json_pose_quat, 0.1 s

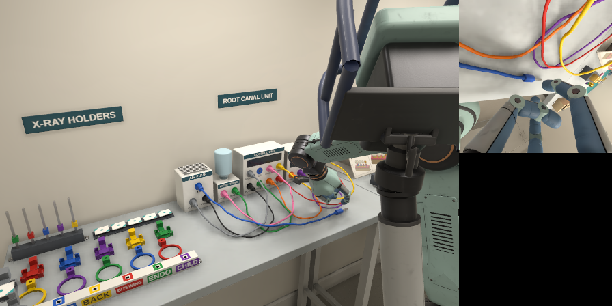R 403 -121 53, 0 -61 -79, -1 -79 61, 31, tips 0 28 102, 19 10 146, -19 10 146. Base. Camera -197 583 553, 83 -44 -36, -47 -88 -2
{"arm": {"position": [0.403, -0.121, 0.053], "rotation": [0.321, 0.947, -0.002, 0.003], "gripper": 0.031, "thumb": [0.000, 0.028, 0.102], "index": [0.019, 0.010, 0.146], "middle": [-0.019, 0.010, 0.146]}, "base": [0.000, 0.000, 0.000]}

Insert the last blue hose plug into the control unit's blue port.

{"arm": {"position": [0.403, -0.120, 0.032], "rotation": [0.321, 0.947, 0.013, 0.007], "thumb": [0.000, 0.028, 0.101], "middle": [-0.019, 0.009, 0.146]}}
